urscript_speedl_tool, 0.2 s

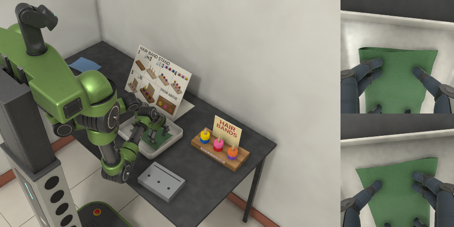R -68 1412 1304, -1 100 -1, -71 -1 -71, 56, tips 0 -37 145, 12 36 147, -12 36 147. L -156 1412 1390, -1 100 -1, 71 1 71, 56, tips 0 37 146, 12 -36 146, -12 -36 146. Base. Camera 2214, 0 69 73, 100 0 0

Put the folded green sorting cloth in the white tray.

speedl(in_tool([-0.001, 0.001, -0.034, 0.00, 0.00, 0.00]), a=5) # right
rq_move(139) # right
set_thumb([0.000, 0.000, 0.000]) # right
set_index([0.000, 0.000, 0.000]) # right
set_middle([0.000, 0.000, 0.000]) # right
speedl(in_tool([0.004, -0.001, -0.038, 0.00, 0.00, 0.00]), a=5) # left
rq_move(139) # left
set_thumb([0.000, 0.000, 0.000]) # left
set_index([0.000, 0.000, 0.000]) # left
set_middle([0.000, 0.000, 0.000]) # left
set_base([0.000, 0.000, 0.00])
